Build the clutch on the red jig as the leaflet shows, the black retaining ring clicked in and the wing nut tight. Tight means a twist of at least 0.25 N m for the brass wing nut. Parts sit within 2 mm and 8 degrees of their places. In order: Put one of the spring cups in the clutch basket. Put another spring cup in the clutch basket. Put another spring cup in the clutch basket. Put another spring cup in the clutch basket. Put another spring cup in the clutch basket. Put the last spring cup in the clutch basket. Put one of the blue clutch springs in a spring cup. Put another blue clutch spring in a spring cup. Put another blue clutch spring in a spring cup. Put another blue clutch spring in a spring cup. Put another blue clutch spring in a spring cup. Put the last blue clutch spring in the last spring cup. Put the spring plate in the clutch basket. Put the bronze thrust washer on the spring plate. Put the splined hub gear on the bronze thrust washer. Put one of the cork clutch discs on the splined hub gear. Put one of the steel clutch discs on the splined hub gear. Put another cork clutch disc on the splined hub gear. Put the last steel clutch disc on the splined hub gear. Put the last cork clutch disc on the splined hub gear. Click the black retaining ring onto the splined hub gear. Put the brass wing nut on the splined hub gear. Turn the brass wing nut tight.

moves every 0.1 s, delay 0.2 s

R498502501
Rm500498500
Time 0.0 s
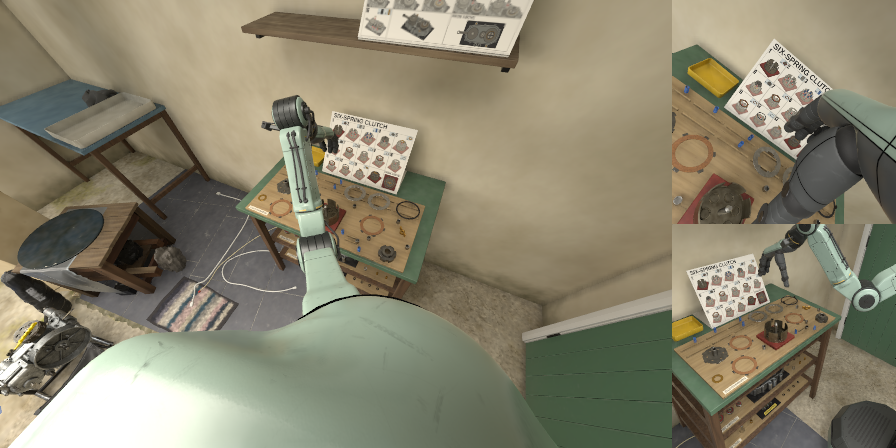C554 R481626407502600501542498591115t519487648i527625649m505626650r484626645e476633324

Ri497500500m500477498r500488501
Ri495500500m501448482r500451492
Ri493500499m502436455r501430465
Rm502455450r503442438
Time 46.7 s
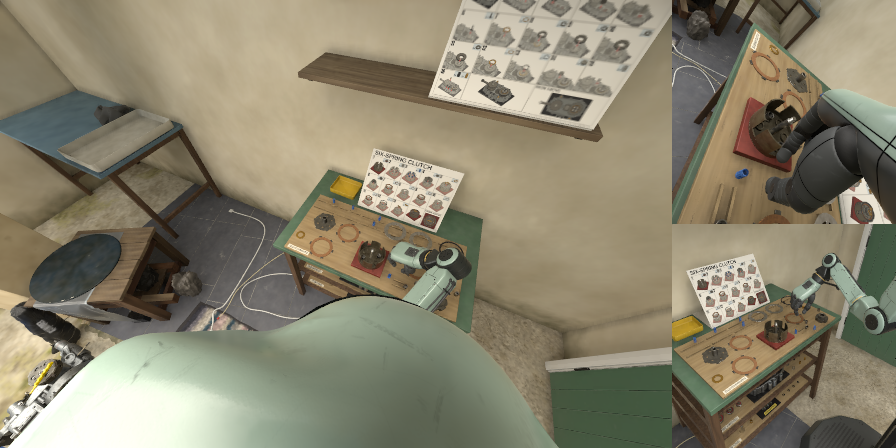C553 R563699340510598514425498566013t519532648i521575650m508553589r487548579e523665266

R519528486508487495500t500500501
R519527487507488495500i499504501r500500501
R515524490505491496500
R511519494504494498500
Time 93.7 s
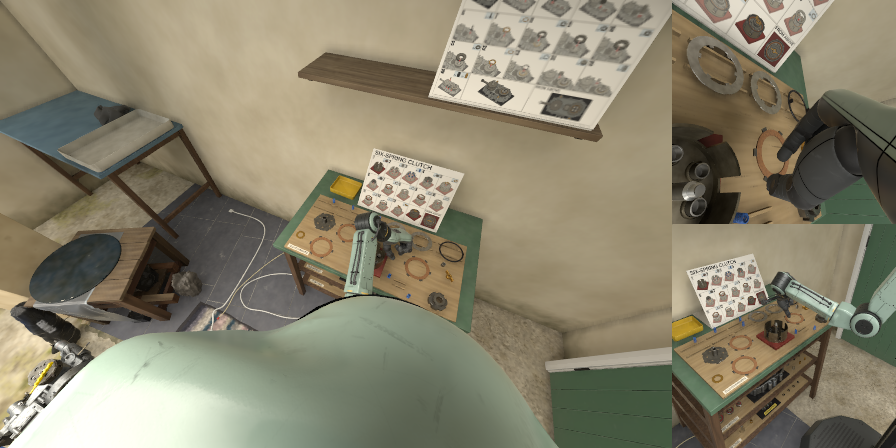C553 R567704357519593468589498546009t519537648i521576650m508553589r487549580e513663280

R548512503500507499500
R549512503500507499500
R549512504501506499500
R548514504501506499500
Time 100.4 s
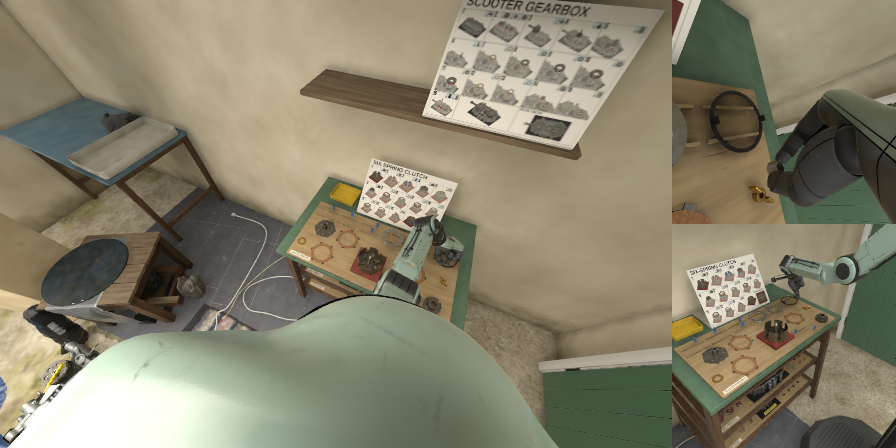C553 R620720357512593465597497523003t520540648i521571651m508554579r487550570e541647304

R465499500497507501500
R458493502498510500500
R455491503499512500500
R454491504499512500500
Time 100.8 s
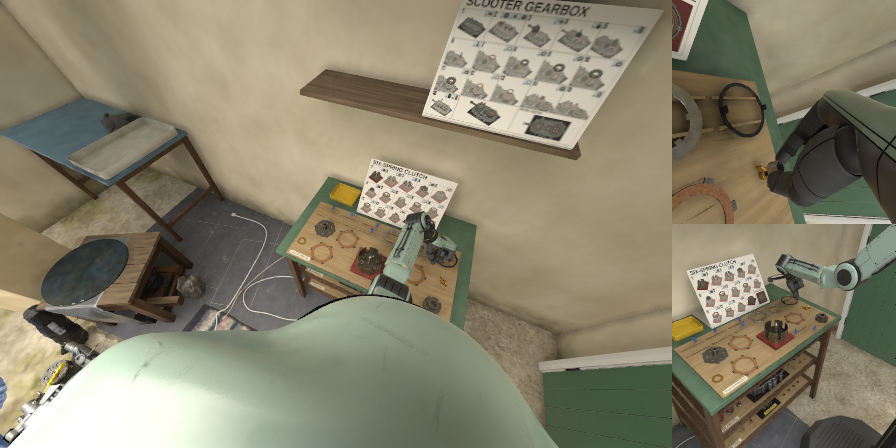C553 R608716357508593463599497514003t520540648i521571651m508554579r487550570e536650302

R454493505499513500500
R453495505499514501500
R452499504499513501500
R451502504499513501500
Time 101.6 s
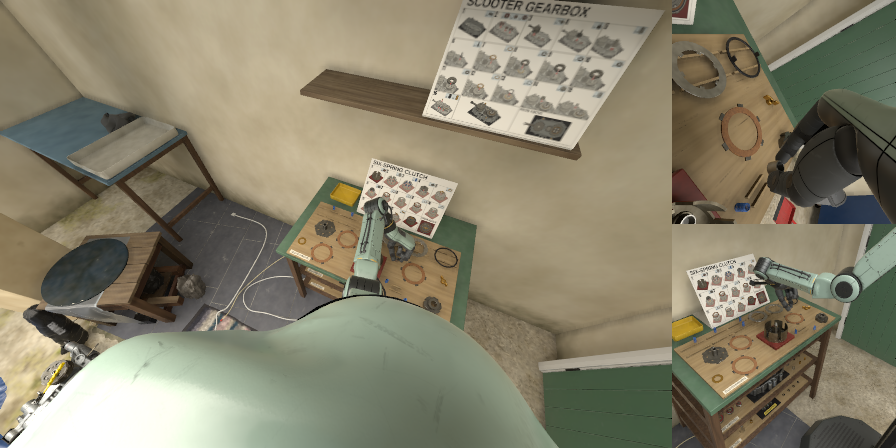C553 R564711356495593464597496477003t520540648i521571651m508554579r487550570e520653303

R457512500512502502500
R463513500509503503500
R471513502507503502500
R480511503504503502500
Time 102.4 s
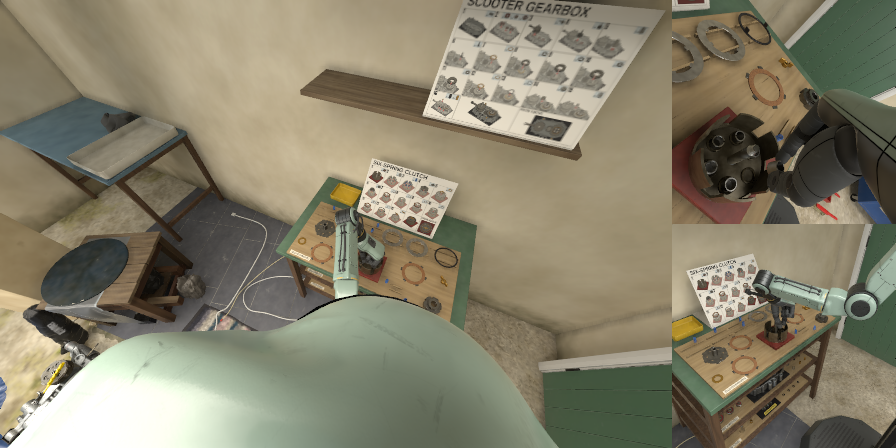C553 R537717356491599486595505468003t520540648i521571651m508554579r487550570e509660290

R500504504
R500508504498501500500
R500514505495503499500
R500519507492505500500
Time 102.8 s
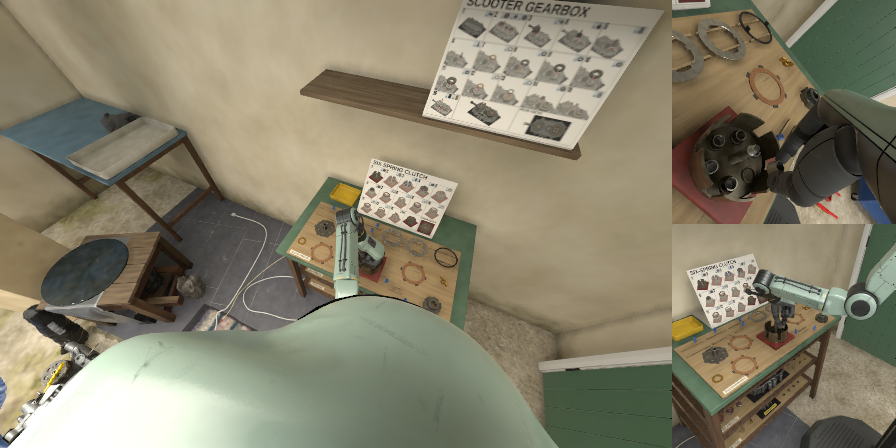C553 R537717356490599486595505468003t520540648i521571651m508554579r487550570e509660291

R501526507489506501500
R502527504486507501500
R501519501489505500500t500505499i501493498
R500514498494501500500
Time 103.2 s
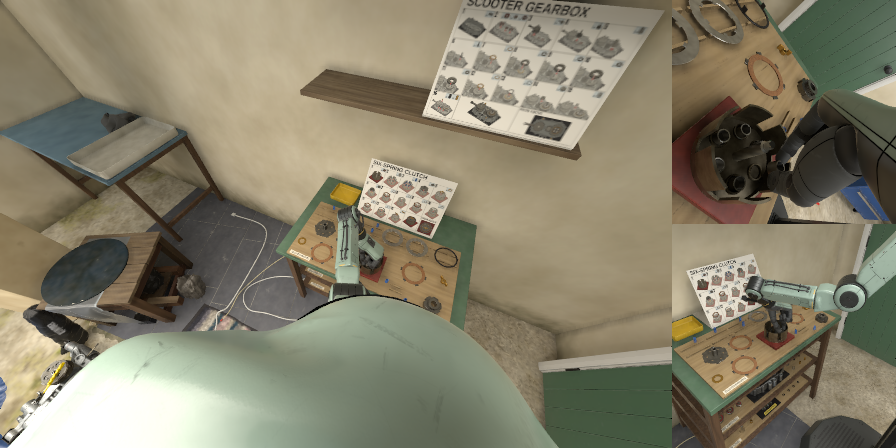C553 R537724357488596475592501460003t520540648i521571651m508554579r487550570e510655301

hold
hold
R499513495
hold
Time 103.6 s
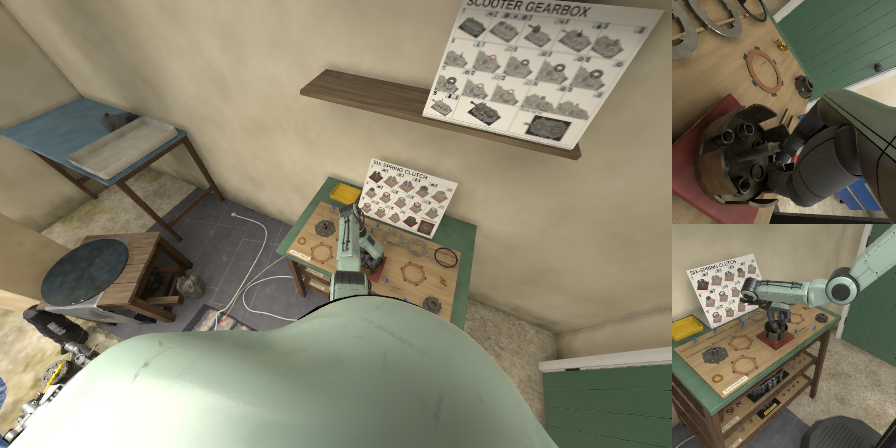C553 R537725357487595471591500458003t519539649i521570650m508554579r487550570e511651308

R500517496494501500500
R500522493491502500500
R500526491490502500500
R499530488489502500500
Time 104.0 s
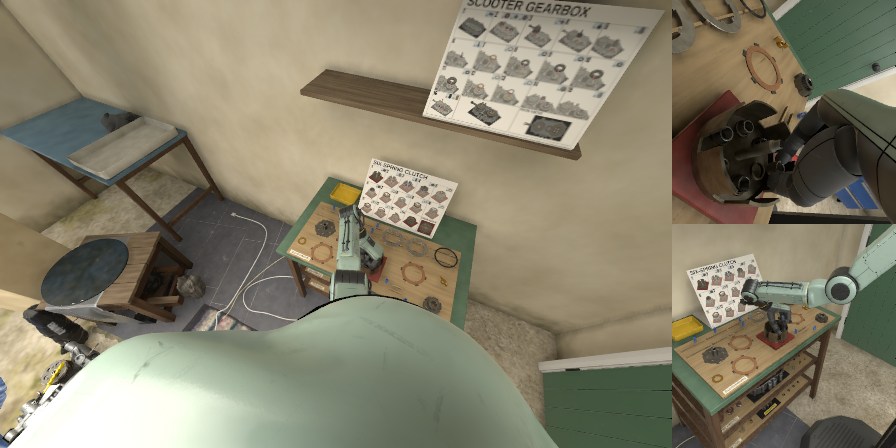C553 R537727356486594469590499457003t519539649i521570650m508554579r487550570e511651308

R499532485490501500500
R499532482
R499531479
R498529479490500501500
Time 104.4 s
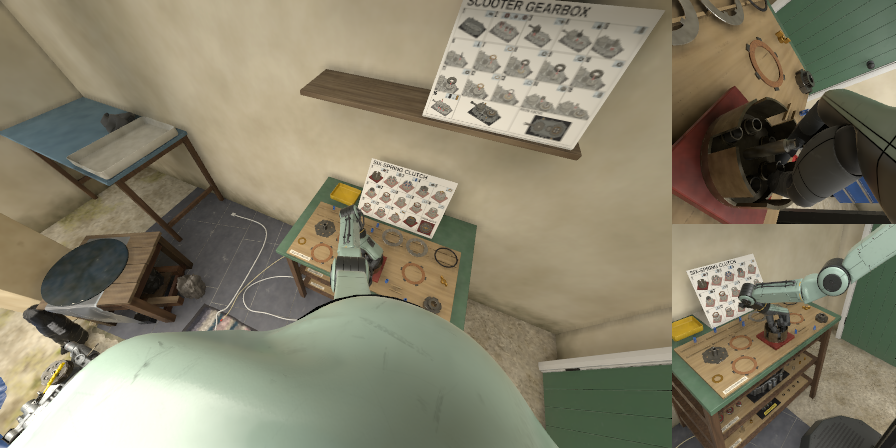C553 R537731357486593466589497455003t519539649i521570650m508554579r487550570e512645315

hold
R499526481
hold
hold
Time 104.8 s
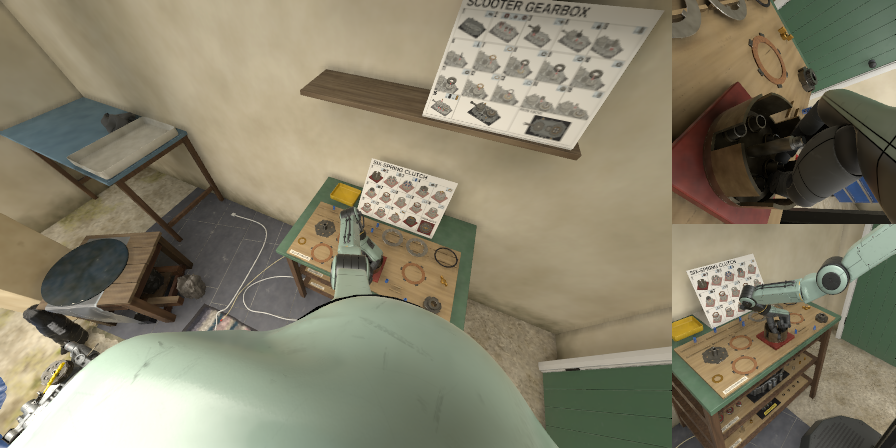C553 R537733356485593466589498454003t519539649i521570650m508554579r487550570e512644317

Rt501505499i501496499
R499524481t500502500i500498500
Rt500499500i499500500
Ri500500499
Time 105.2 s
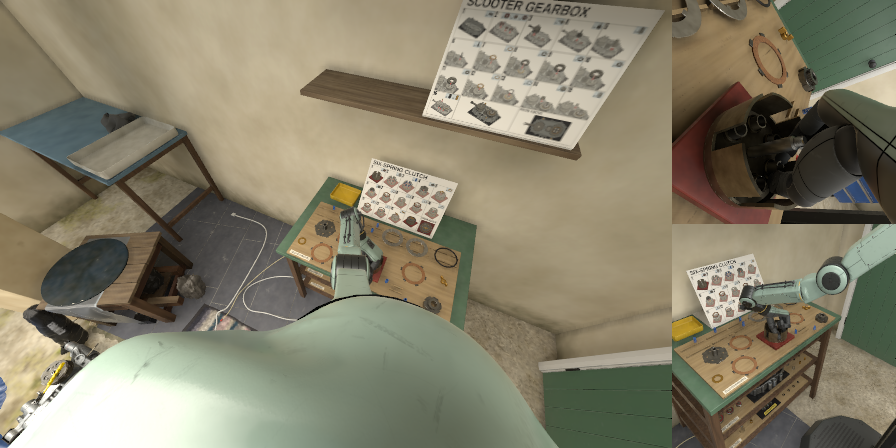C553 R537733356485593466589497455004t519539649i521570650m508553579r487550570e512644317

Rt500499500i500501500
Rt500499500
Rt500498500i499503500
Rt500497500
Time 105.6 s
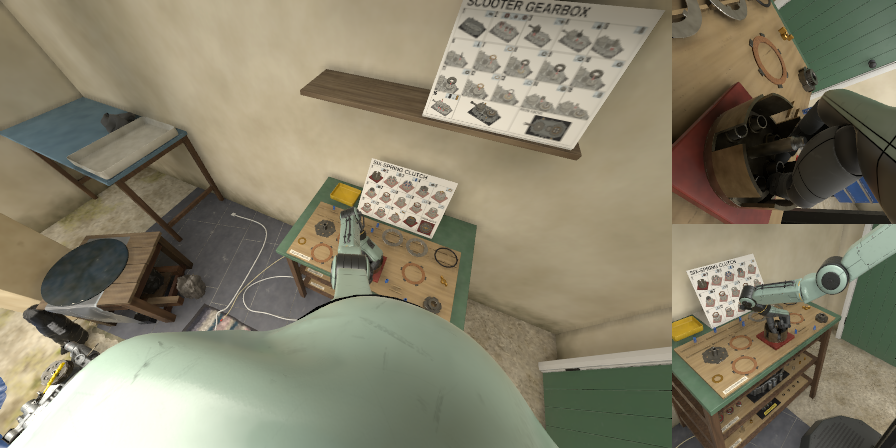C553 R537733356485593466589497455006t519537649i521572651m508554579r487550570e512644317

Rt501499500i500504500m500500502r500499504
Rt501501500m500501504r500499506
Rm500499508r500499506
Rm500499508r500499504
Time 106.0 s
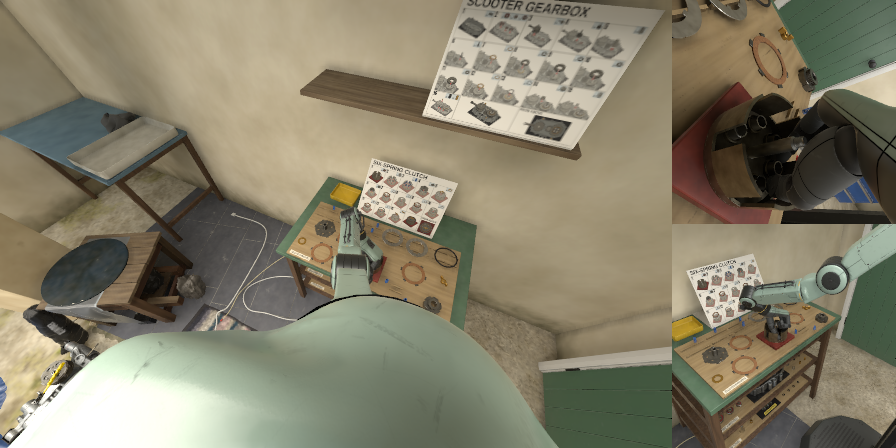C553 R537733356485593466589497455010t519535649i521575650m508553580r487550572e512644317

R499524480m499499506
R499520482491500500500m499500504
R499514485492500500500
R499508490496498500500m500501500r500500501
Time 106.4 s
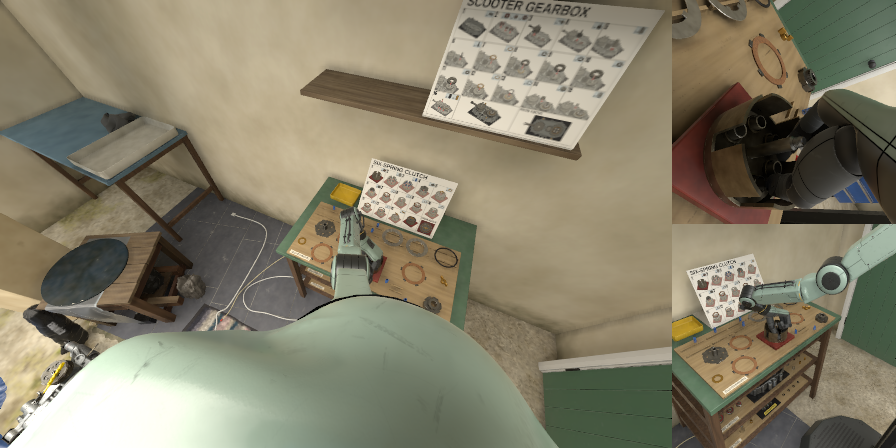C553 R538732356485593466589497454008t520537649i521576651m508552588r487548577e512644317

R499503495501496500500m500500499r500500502
R499498497506495500500
R499492500511493500500
R501486499511491499500m500500501r500500501
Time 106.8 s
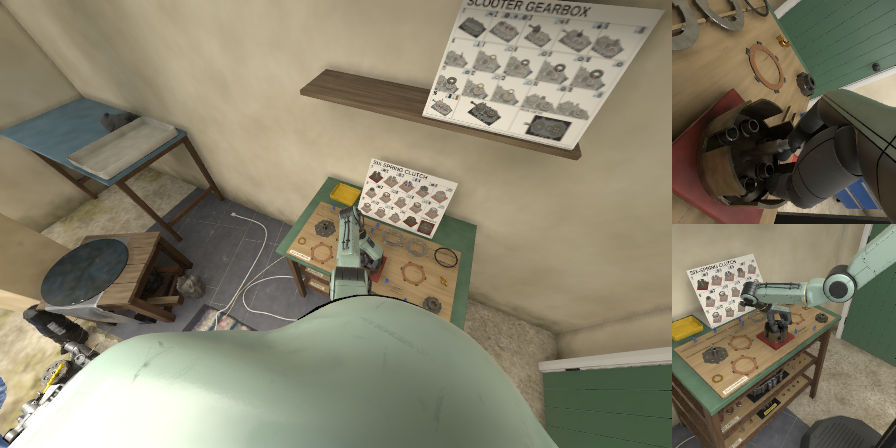C553 R537728357487595470591499458009t520537649i521576651m508552589r487548579e511649310

R504479498509488498500
R508480497503487497500
R512489496495487497500
R515497496490488498500
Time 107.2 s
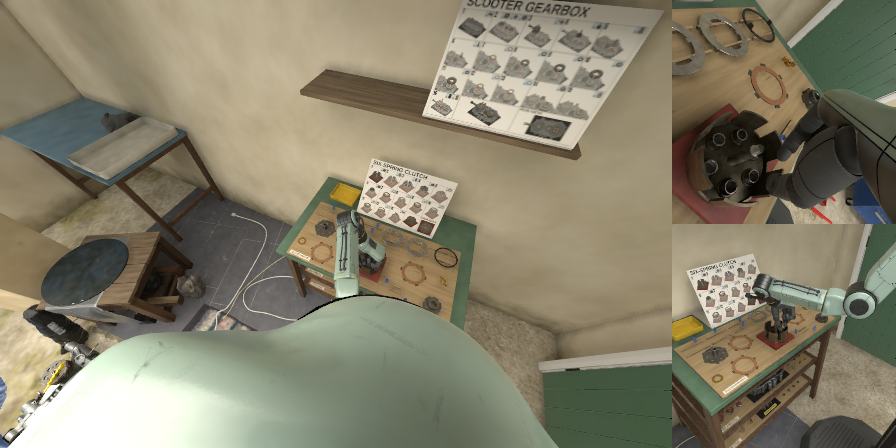C553 R539719355492598483596503473009t520537649i521576651m508552590r487548580e510659292

R516503497487489499500
R516506496488489499500
R514507495493487499500
R513511494498484500500
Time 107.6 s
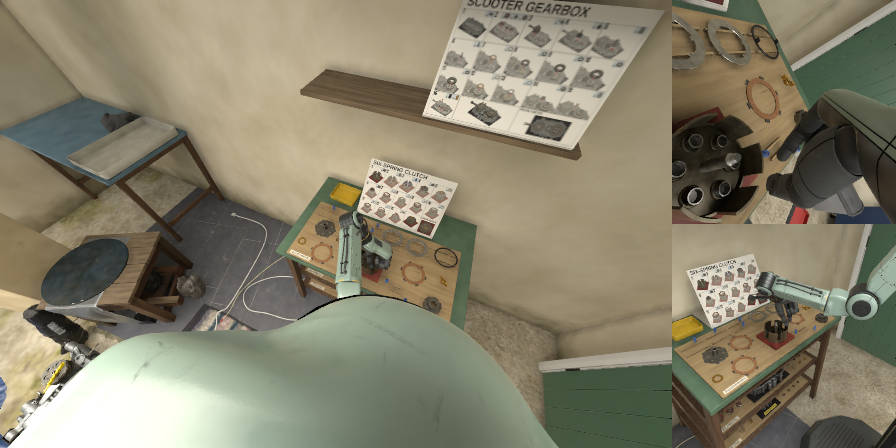C553 R545717351498595470599499489009t520537649i521576651m508552590r487548580e511660289

R513515493500483501500
R513519493501483500500
R513522493501483500500
R513522494501484500500
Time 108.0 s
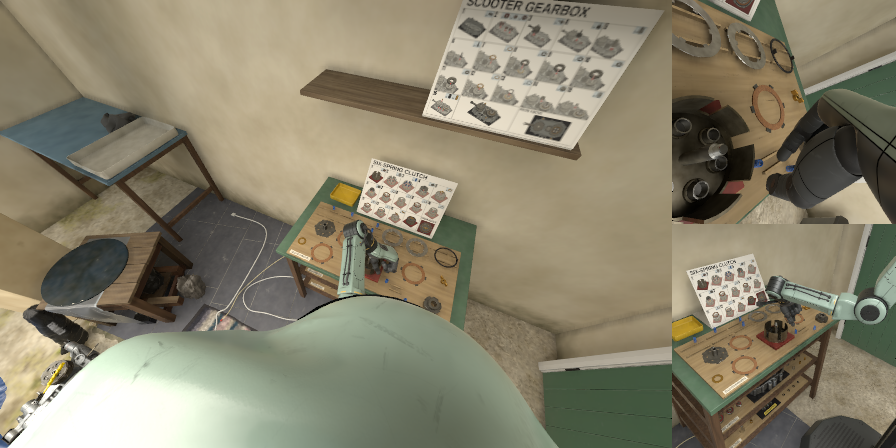C553 R553721346506593464599500515009t520537649i521576651m508552590r487548580e511663282

R511520495501487500500
R507515496501491500500
R503509499
hold
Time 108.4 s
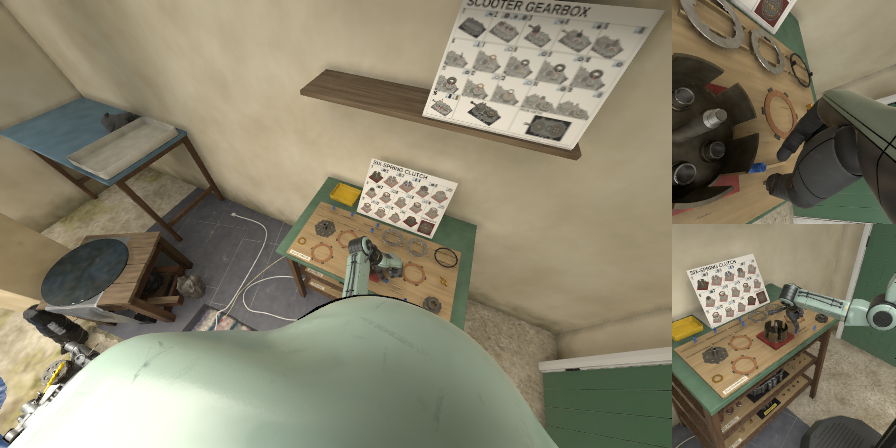C553 R558728343513593467593500536009t520537649i521576651m508552590r487548580e511666270

hold
hold
hold
R500504502
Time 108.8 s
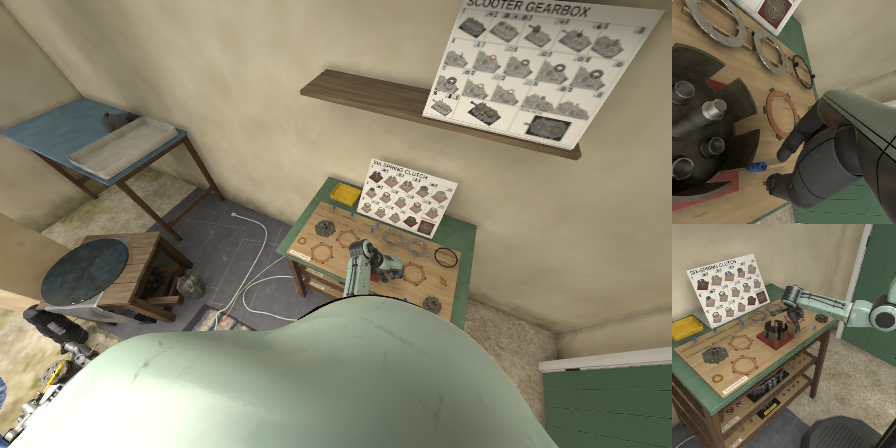C553 R559729342514594468593500538009t520537649i521576651m508552590r487548580e511666268

R500505503
R499505503
hold
hold
hold
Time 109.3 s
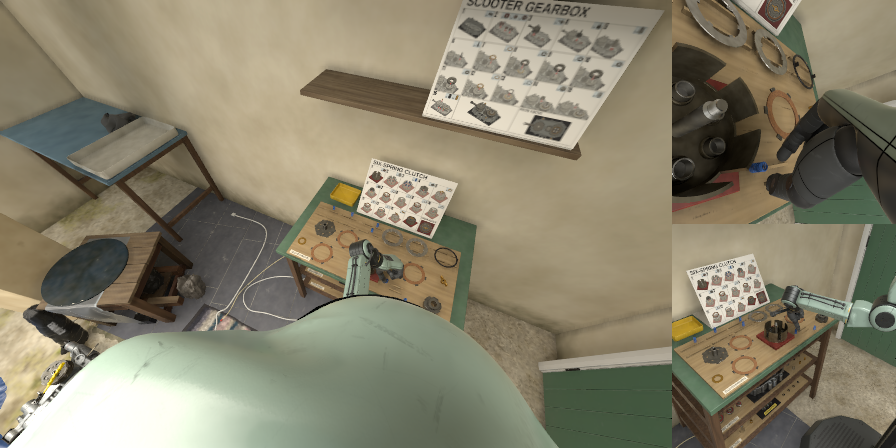C553 R559729342514594468593500538009t520537649i521576651m508552590r487548580e511666268

R501509504
R501514505
R500515505
R500514504
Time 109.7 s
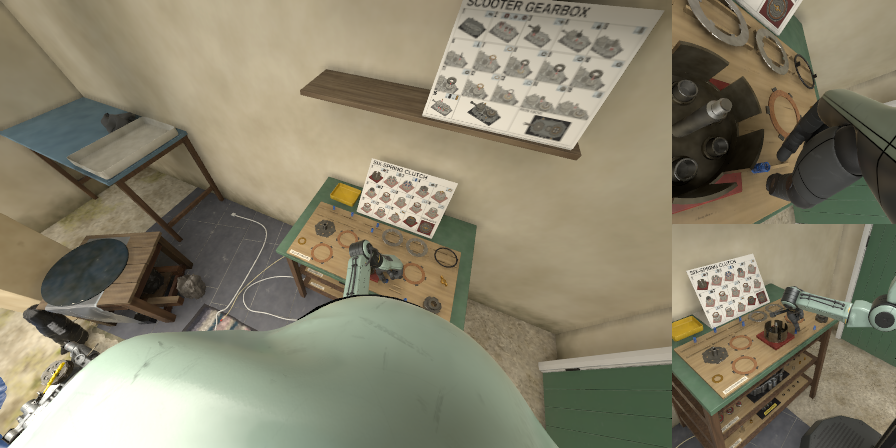C553 R559731343514594468593500538009t520537649i521576651m508552590r487548580e511666269

R500512503
R500509503
R500506503
R500505503500500501500
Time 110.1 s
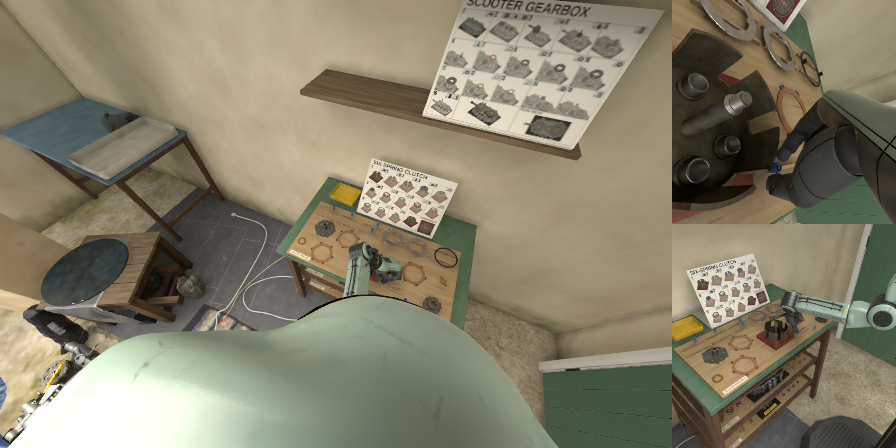C553 R559735343514594467593500538009t520537649i521576651m508552590r487548580e511666270

hold
hold
Rt500502500i500496500
Rt500506500i500493500
Ri501493500
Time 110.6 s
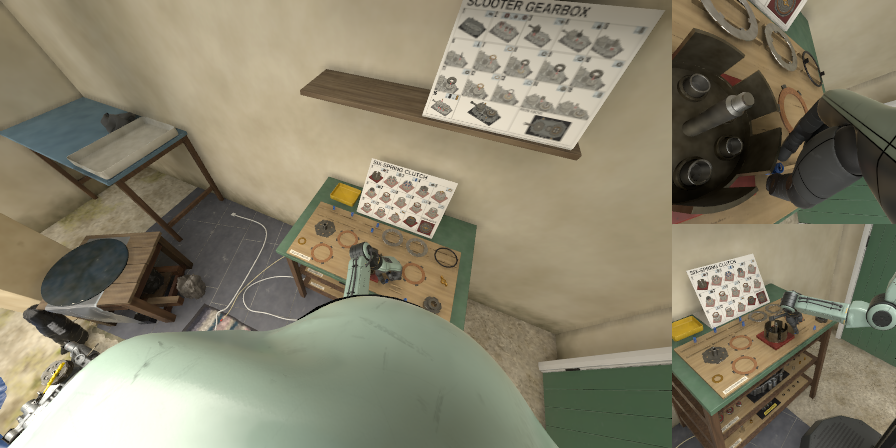C553 R559736343513594468593500538009t520537649i521576651m508552590r487548580e511666270

Rt500505500
Rt500503499i501495499m500500499
Rt501506498i501492497m500500496r500500497
Rr500500496
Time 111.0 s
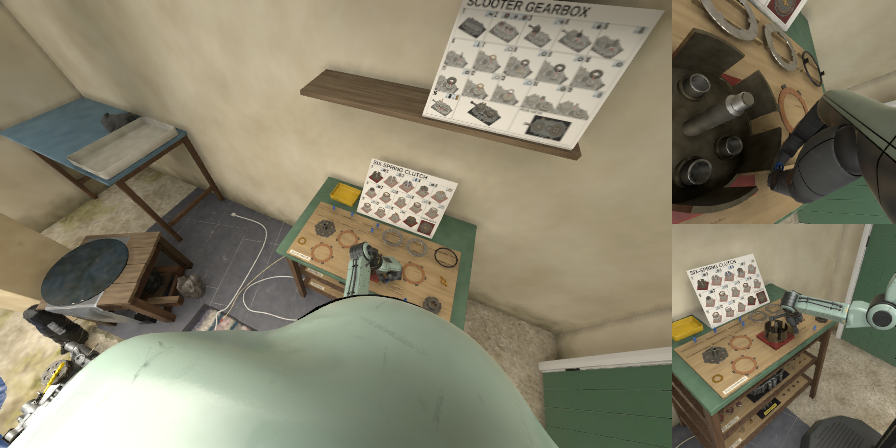C553 R559736343513594468593500538001t520541649i522570651m508552590r487548580e511666270

Rt501508498i501492498m500500496
R500503502i501493498m500500496r500500496
hold
Rt501507498m500500496r500500497
